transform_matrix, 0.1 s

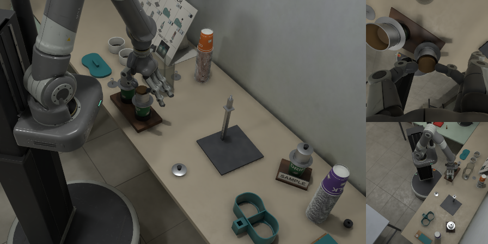R 263 307 171, -1 1 -100, 95 -32 -1, 37, tips 0 -32 158, 30 110 169, 0 28 160, -30 105 171. Base. Camera 530 -823 1217, -6 69 -73, 99 15 6
matrix: 0.322 0.947 -0.006 0.263 0.947 -0.322 0.005 0.307 0.003 -0.007 -1.000 0.171; gripper: 0.037; thumb: 0.000 -0.032 0.158; index: 0.030 0.110 0.169; middle: 0.000 0.028 0.160; ring: -0.030 0.105 0.171
base: 0.000 0.000 0.000

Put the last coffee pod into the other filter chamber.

matrix: 0.322 0.947 -0.005 0.263 0.947 -0.322 0.005 0.307 0.003 -0.007 -1.000 0.172; gripper: 0.022; thumb: 0.000 -0.030 0.157; index: 0.030 0.112 0.168; middle: 0.000 0.026 0.160; ring: -0.030 0.106 0.170
